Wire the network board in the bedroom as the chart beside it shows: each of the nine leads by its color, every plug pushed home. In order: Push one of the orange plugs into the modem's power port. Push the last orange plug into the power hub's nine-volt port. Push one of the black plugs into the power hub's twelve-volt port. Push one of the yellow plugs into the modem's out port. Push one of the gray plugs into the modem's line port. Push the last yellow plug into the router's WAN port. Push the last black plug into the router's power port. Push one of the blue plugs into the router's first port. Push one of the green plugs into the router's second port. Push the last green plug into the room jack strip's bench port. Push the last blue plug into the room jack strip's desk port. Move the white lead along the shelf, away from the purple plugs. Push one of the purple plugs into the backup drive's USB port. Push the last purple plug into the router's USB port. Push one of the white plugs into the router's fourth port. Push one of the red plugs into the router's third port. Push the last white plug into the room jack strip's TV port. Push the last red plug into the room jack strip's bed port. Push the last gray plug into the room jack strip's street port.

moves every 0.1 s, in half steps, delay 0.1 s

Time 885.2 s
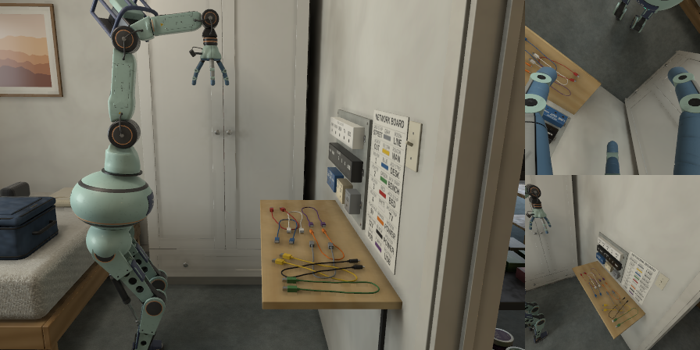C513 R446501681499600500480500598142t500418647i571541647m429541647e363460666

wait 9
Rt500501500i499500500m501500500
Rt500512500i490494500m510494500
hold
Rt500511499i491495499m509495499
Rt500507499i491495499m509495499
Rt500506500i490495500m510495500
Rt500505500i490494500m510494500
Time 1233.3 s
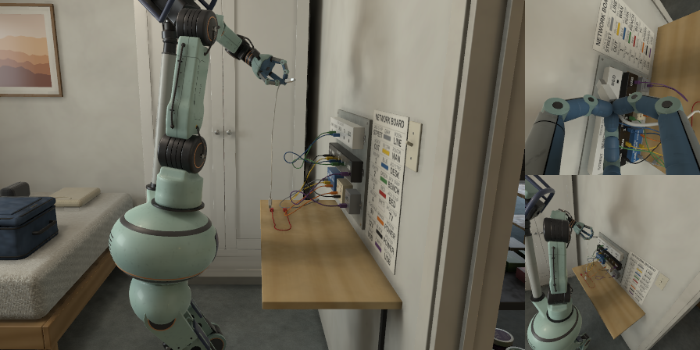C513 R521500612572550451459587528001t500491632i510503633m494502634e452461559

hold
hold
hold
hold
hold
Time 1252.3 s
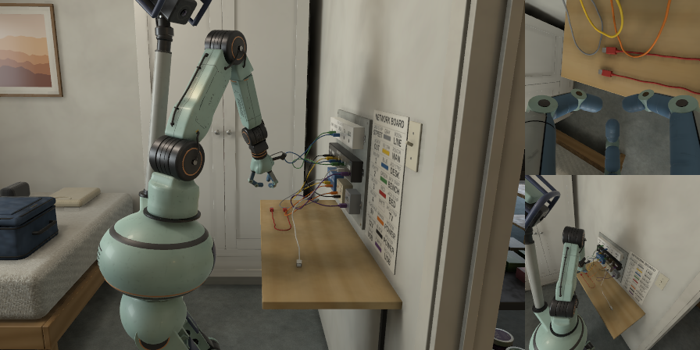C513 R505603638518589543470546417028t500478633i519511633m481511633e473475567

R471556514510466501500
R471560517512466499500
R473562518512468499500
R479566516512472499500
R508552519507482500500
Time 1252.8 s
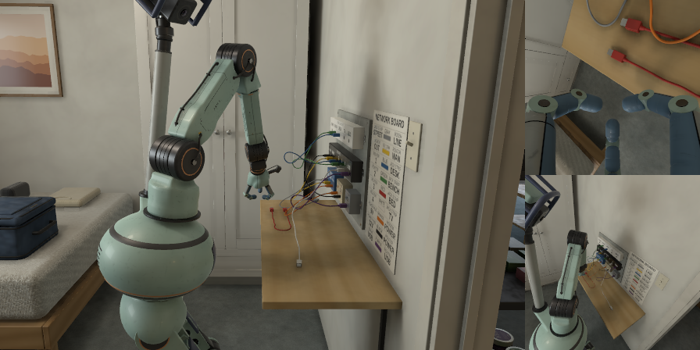C513 R497618642503584553495554416028t500478633i519511633m481511633e481485577

R542532523
R560518522
R559514521
R550510517
R535506513
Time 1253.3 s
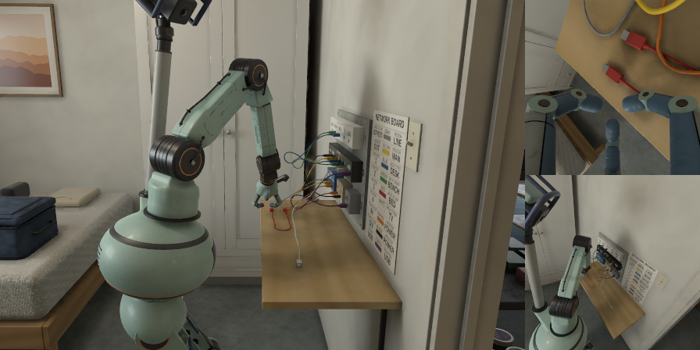C513 R506627648499583556502556417028t500478633i519511633m481511633e490495582

R522502507
hold
hold
R494508513500508500500
R492520524500516500500
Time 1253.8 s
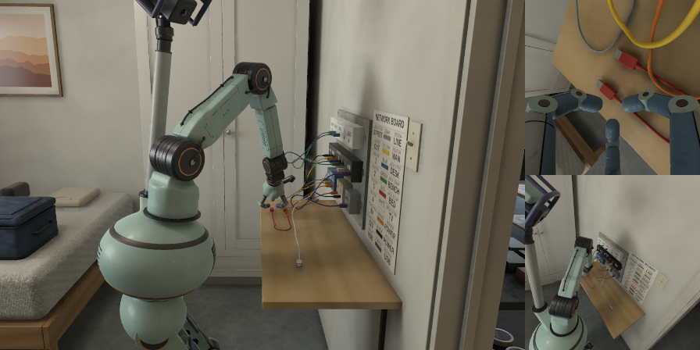C513 R512628650499583556502556417028t500478633i519511633m481511633e492497582

R495530525499514498500
R499534520
R501528512
R501520504
R501508502
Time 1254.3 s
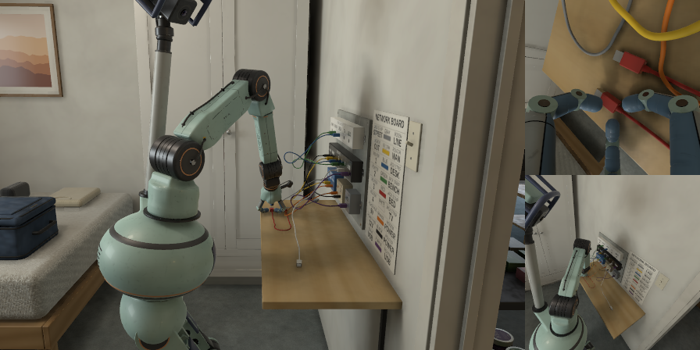C513 R511635655504583555495556417028t500478633i519511633m481511633e491503588

hold
hold
R502506499t500505500i496498500m504498500
R501506497
R501506497i496498500
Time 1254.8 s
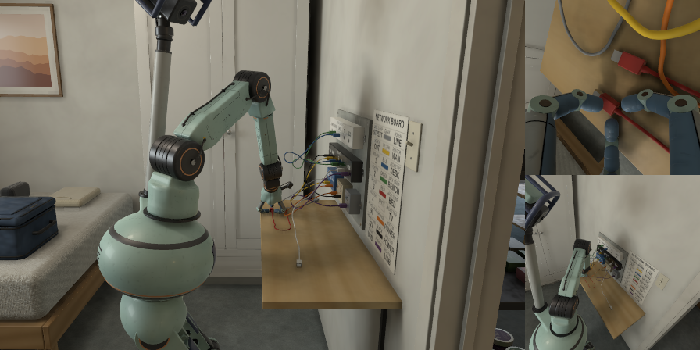C513 R511636655504583556495556417023t500481633i517509632m482508632e492504588

R501506497t500504500i496498500m505499500
R502508496t500504500i495499500m505500500
R502508496t500504500i495499500m505500500
R501508497t500499500i495499500m505500501
R501508497i496498500m504500501
